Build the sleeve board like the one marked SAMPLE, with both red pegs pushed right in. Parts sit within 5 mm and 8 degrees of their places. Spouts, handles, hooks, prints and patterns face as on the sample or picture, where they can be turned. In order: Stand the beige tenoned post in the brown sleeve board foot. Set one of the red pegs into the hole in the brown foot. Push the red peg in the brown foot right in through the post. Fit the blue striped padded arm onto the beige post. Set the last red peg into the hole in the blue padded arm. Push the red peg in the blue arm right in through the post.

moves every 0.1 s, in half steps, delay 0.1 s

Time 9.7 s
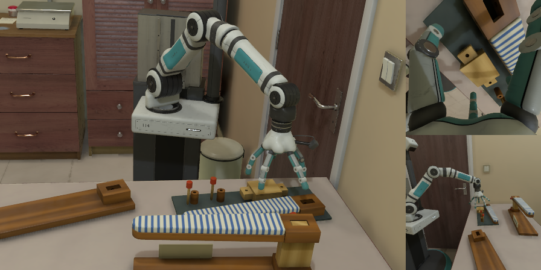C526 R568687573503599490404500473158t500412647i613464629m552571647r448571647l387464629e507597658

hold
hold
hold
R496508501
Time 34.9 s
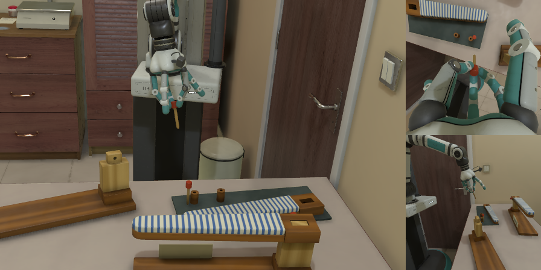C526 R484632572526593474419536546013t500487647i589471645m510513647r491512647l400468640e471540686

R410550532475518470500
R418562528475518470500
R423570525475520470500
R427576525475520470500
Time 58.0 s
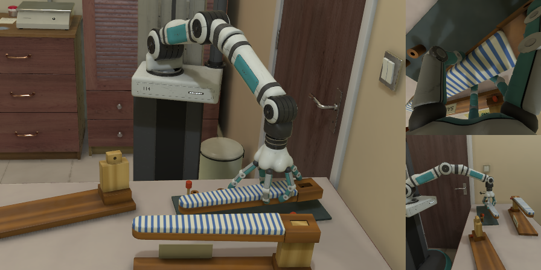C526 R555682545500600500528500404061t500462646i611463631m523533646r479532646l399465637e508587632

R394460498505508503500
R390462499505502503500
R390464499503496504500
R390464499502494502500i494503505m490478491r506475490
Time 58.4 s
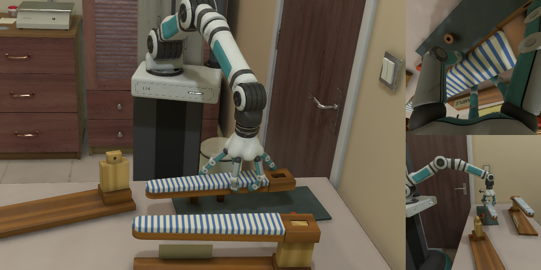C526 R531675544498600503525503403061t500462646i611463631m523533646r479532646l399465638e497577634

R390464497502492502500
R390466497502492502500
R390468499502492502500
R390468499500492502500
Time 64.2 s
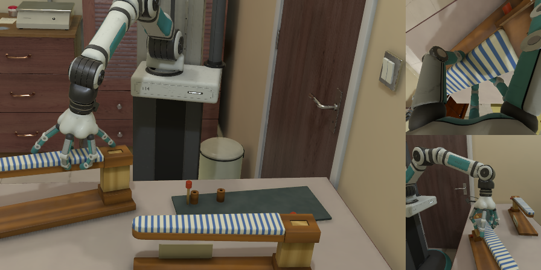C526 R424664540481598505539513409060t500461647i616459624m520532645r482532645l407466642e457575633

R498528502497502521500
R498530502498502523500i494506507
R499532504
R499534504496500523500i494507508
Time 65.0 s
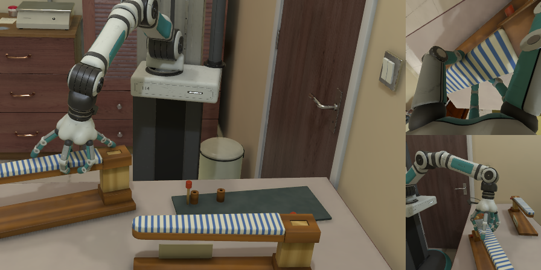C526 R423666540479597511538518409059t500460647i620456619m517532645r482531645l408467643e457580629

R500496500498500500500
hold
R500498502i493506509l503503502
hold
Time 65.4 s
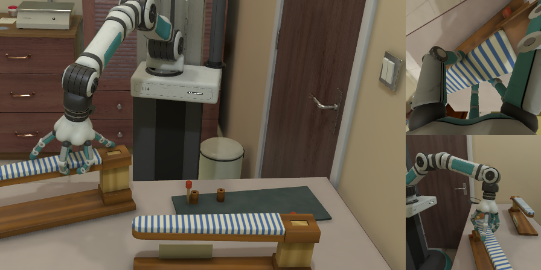C526 R423666540482598512539519410059t500460647i618458622m516533645r482532645l407468642e456581629

hold
R502500500497500507500i493505508
R500496502500500500500
Ri494505507
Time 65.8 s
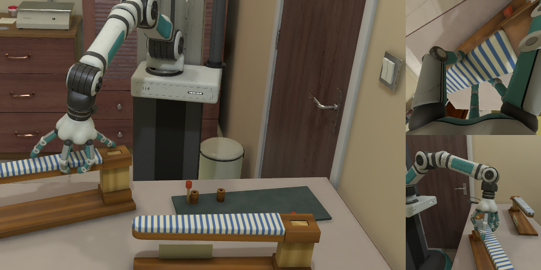C526 R423666540481597512539518410059t500460647i619458622m516533645r482532645l407468642e456580630

hold
hold
Ri494504507m494480492r510480491
R498498502t500522491i497503504m493485494r508484494l502502502
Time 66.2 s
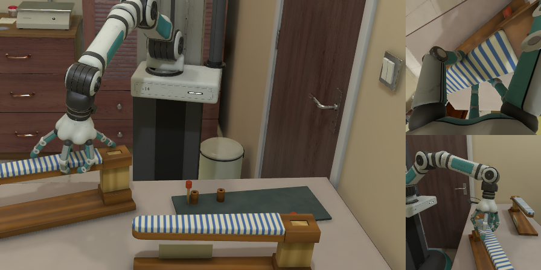C526 R423666540481598512539518410059t500460647i619459622m516533645r482532645l407467642e456580630

Rt500509497i498501502m498494498r503494498l501501501
Rt500499500i499500501m500501500r499500500l500500499
R500498502l500500499
Rm501500500r499500500
Rt500500499m501500500r499500500
Rt500498500m502502500r499502500
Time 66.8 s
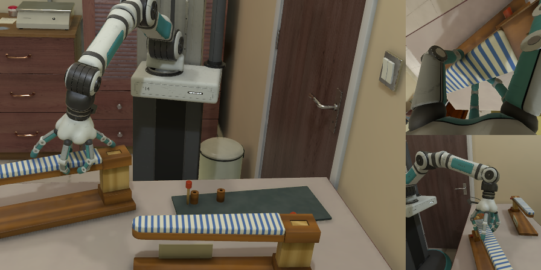C526 R423666540481598512539518410063t500458647i618458622m516534645r481533646l407467642e456580630

Rt500495499i499502502m507505500r495505500l495499498
Rt500491499i497504505m510506500r492507500l491499495
Rt500494500i496505506m510505501r492506501l486497492
Rt500497500i494506507m506502501l490498494
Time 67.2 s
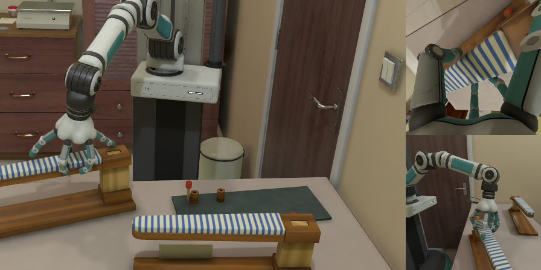C526 R423665540481597512539519410078t500451646i618459623m524539646r475539646l401466638e456580630

Ri493507509m504501501r497501500l493499495
R498500500i493507508l494499495
R498490500495502507500i494507507m501500500r499500500
R500474500491502508500t500501500i495505506m499498500r500499500
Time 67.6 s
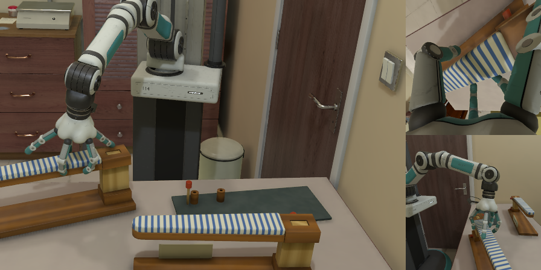C526 R423665540482597512539519410084t500450647i616461626m529541647r471540646l390464631e457580630

R514450502489498506500t500505500i497502503m497496500r503496500
R532432509490496504500t500508500i500499500m495493500r505493500
R551418514490492504500t500511500m494491500r506491500
R566416515492490501500t500511500m494491500r507491500
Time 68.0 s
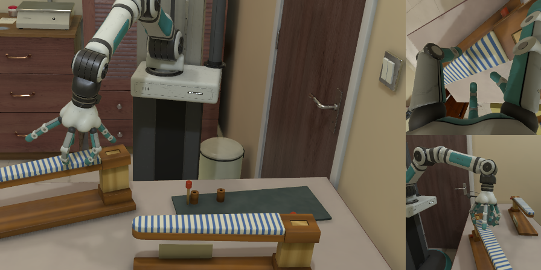C526 R428653541478597505540514410072t500456647i611465631m526536647r474536647l388464630e461569637

R574416516490492500500t500511500m493491500r507491500
R576422517485496496500t500511500m493491500r507490500
R583430520483498495500t500511500m493490500r507490500
R591442521483498493500t500503499m498497499r501498499
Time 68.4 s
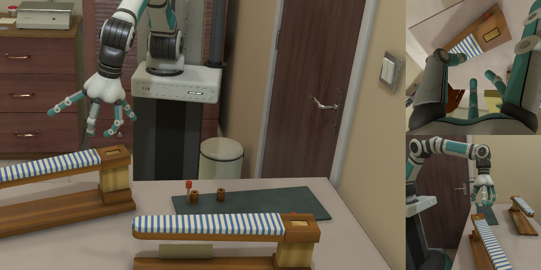C526 R445636543478598495545505411044t500470647i613464629m518525647r482525647l388464630e468557649

R597468520486498490500t500511495i498500502m494492496r506492496l503501503
R601496521492498489500t500503500i500499500m498498500r501498500l499500499
R597526520496498490500t500502500m499498500r501498500l499500500
R590550517500498490500t500508496i498501502m495492496r505493496l503501503
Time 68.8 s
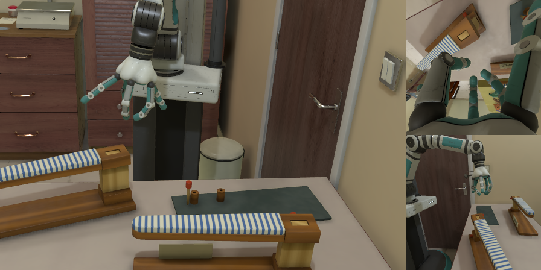C526 R467631547485598486546494412030t500478645i612463630m513519646r486519645l388464630e475551657

R580568515504500489500t500500501i501500499m500500501r500500501l500500499
R569578514505504491500t500501500i500500499m499499500r501499500l500499500
R564586515505504491500t500506498i498501502m496495498r504495498l501500501
R563586514507504491500t500497501i502499498m501502501r499502501l497499497
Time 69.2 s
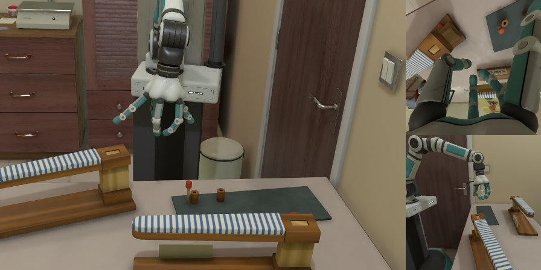C526 R484647550491599488545494411024t500480645i610464632m512516645r488517645l390464632e479554653

R561588512507506493500t500495503r498503502
R559588512507506493500
R551580512507502495500m502502501l497499497
R538570510508498497500
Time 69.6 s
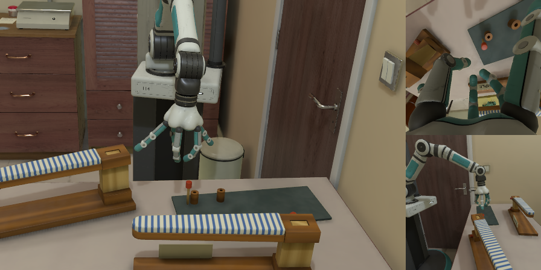C526 R498667553495600494541497409029t500477647i612463630m513518646r487518646l390464632e484560646

R523554506506498499500
R509538503504500499500i501500499l497499497
R500518502502500500500
hold
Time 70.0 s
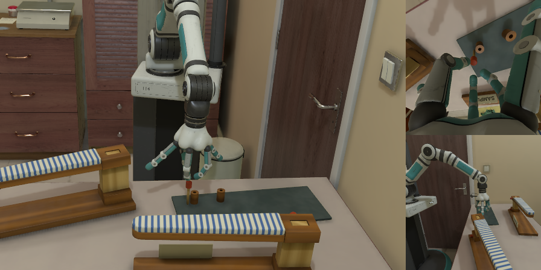C526 R503678553496600498542500409029t500477647i612463630m513518646r487519646l389464631e486565641

Ri502499498
hold
hold
Ri501500499
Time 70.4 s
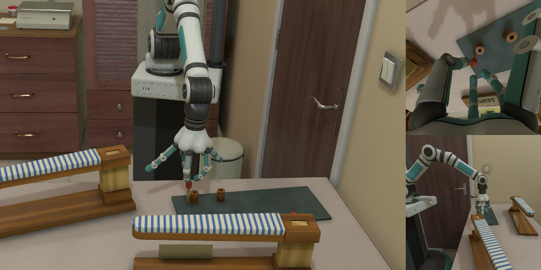C526 R503678553496600499542501409029t500477647i613463629m513518646r487519646l389464630e486565641

hold
R496496503
hold
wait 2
R498510502502500498500
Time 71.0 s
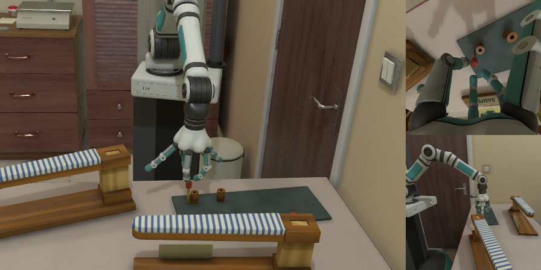C526 R502678553496600499542501409029t500477647i611464631m513518646r487519646l388464630e486565641

R498520502501498496500
R498524502
R499524504
R499522504
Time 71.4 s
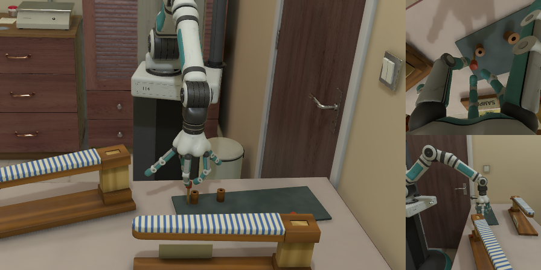C526 R502683554498600499543500410029t500477647i611464631m513518646r487519646l388464630e486567639

R498516502
R498508502
hold
hold
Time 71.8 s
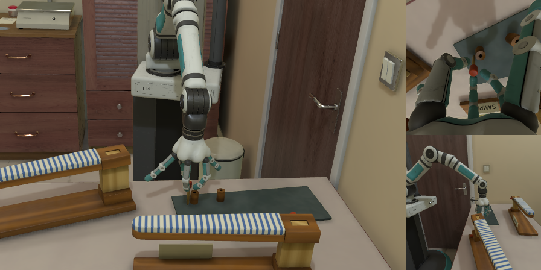C526 R502686554498600499543500410029t500477647i611464631m513518646r487519646l388464630e486568638

Rt500502499m499499500r501499500l499500499
Rt500506499m498497500r502497500
Rt500505500r502496500
Rt500504500m497496500r503496500
Rt500504500r503496500
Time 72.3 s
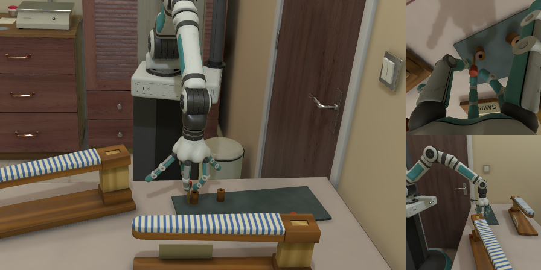C526 R502686554498600499543500410022t500482646i611464631m512516646r488516646l390464632e486568638

Rt500505500m497496500r503496500
Rm497496500r503496500
Rt500499500m499498500r501500500
Rt500504498i501500499m498497498r502497498
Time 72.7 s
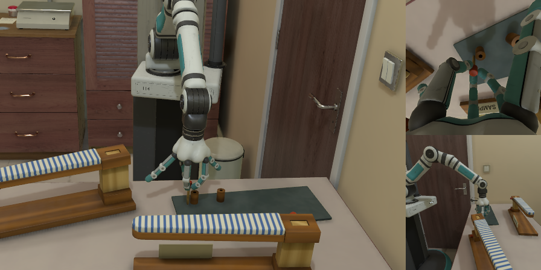C526 R502686554498600499543500410015t500485647i611464631m510513647r490513647l390464632e486568638

Rt500509495i498501502m496495496r504494496l501500501
Rt500512493i495502504m495493494r506492494l504501504
Ri493502506m495493495l507502505
R498496502i494502505m494493495r506492495l507502506
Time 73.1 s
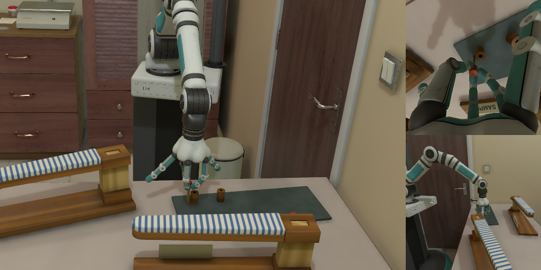C526 R502686554498600499543500410013t500486646i607465634m509512646r491512646l392465634e486568638

R498488502t500510495i494502505l506502505
R498476500l506502504
R498464500
R498456502m495492496l501501501
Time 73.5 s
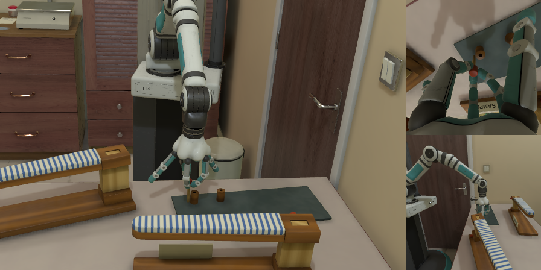C526 R502684554498600499543500410013t500486646i602467639m509512646r491512646l399467639e486567639

R498460502
R498470502
R498484500
R498494502
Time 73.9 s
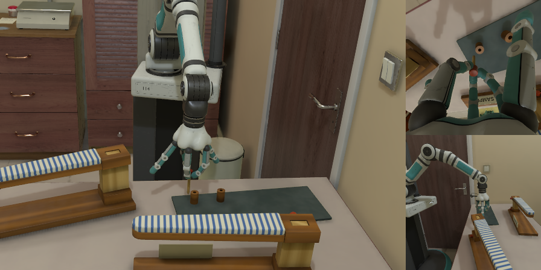C526 R502676554498600499543500410013t500486646i600468640m509512646r491512646l401468641e485564642

hold
hold
R498496502
R498488502e500492498
R498474502e500478498
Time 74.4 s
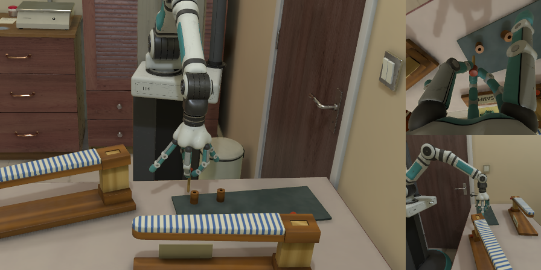C526 R502675554498600499543500410013t500486646i600468640m509512646r491512646l400468640e485563642

R498466502e502470498
R498470502e501474496
R498482502e501486496
hold
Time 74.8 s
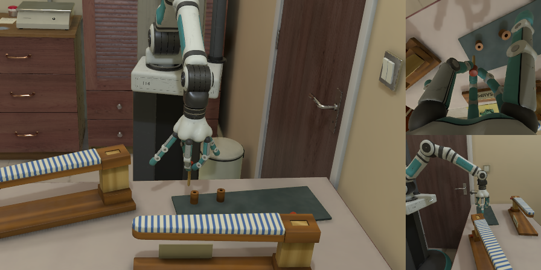C526 R502669554498600499543500410013t500486646i600468640m509512646r491512646l400468640e485557642

hold
hold
hold
R496478503498500498500
R493458505495500495500
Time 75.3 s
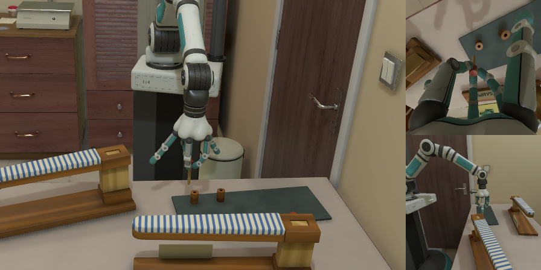C526 R502669554498600499543500410013t500486646i600468640m509512646r491512646l400468640e485557642

R478438514496502487500
R461430521500504476500
R451432525502502465500
R451440525501502457500
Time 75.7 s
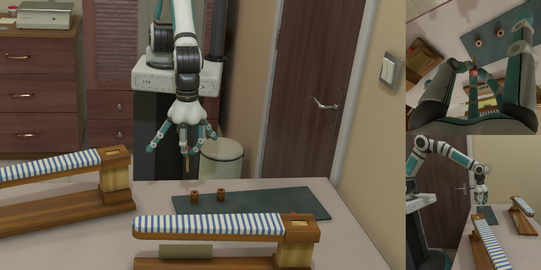C526 R499657556508600497541494409013t500486646i600468640m509512646r491512646l400468640e480551649

R455446524496502454500
R455450524492502455500
R456452526488502455500
R453454524485506458500
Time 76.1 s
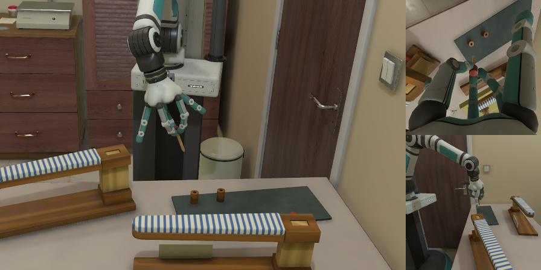C526 R489644562543590493534476409013t500486646i600468640m509512646r491512646l400468640e468544659

R454458526481508459500
R452464529479510461500
R450470529477514463500
R451478531476518466500
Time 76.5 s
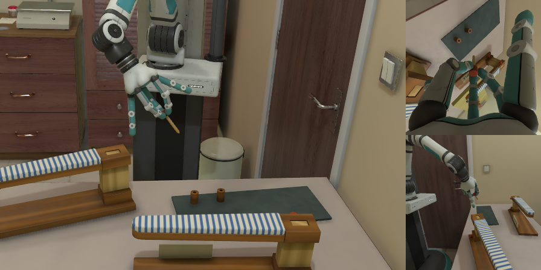C526 R480636566565573479520457412013t500486646i600468640m509512646r491512646l400468640e463541665

R449486533476520468500
R449494533475524470500
R449506533475528474500
R451516533478530475500
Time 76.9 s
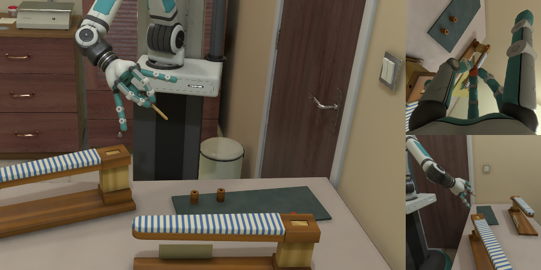C526 R468632573575547453491438422013t500486646i600468640m509512646r491512646l400468640e457539673

R452524530478532477500i499500500m494492494
R456530530479534481500
R460538529480538487500
R462542527480540491500i496501502m494493495
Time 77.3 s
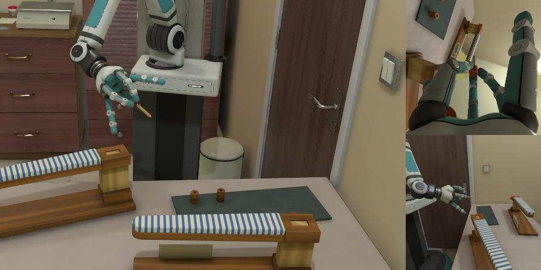C526 R458638578566526429463429440013t500486646i599468640m509512646r491512646l400468640e451540673

R462546527481540497500i494502503
R462548525484542503500
R462552525490544510500i494502503
R459558523493542515500
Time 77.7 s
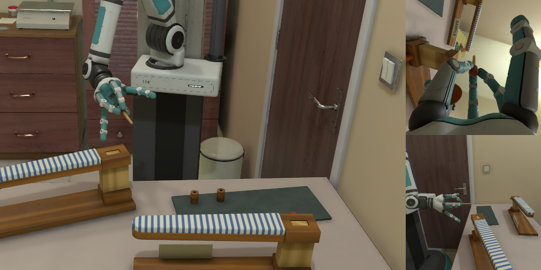C526 R450646583544516412448424461013t500486646i594469643m508512646r491512646l400468640e446543669

R458564517498532514500
R463566508504522510500
R482550491
R503528479502500500500
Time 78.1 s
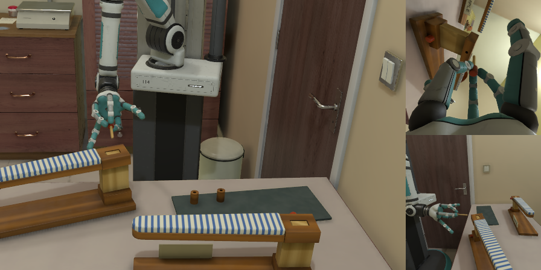C526 R441660586520517403448418475013t500486646i590471645m508512646r491512646l400468640e440550661

R507510485
hold
R500496502
hold
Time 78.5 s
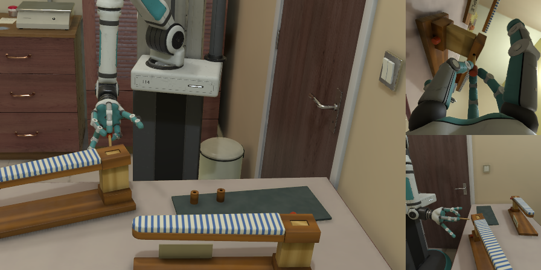C526 R441664583520518404448419474013t500486646i590471645m508512646r491512646l400468640e439553657

hold
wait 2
R502498502i499500501m495492495r507493495
hold
R500498502
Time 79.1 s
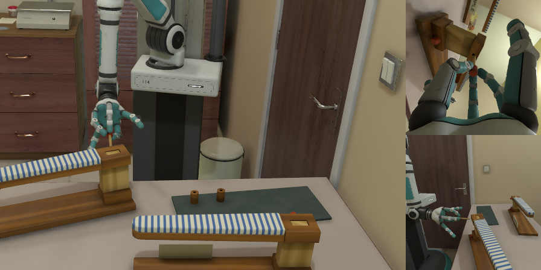C526 R441664583520518404448419474013t500486646i590471645m509512646r491512646l400468640e439553657

hold
hold
R500498500t500514492i501500499m493490494r508489493
R498498498t500515491m492489493r509488492
R497498496502500498500i500500499
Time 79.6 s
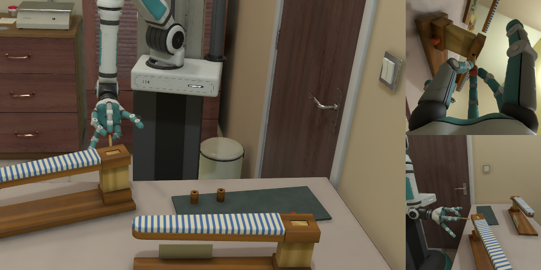C526 R441664582520518404448419474012t500487646i590471645m509512646r491512646l400468640e439553657

R497498494504500497500i499500500
R499500492504500497500
R499500492504500497500
R501500492
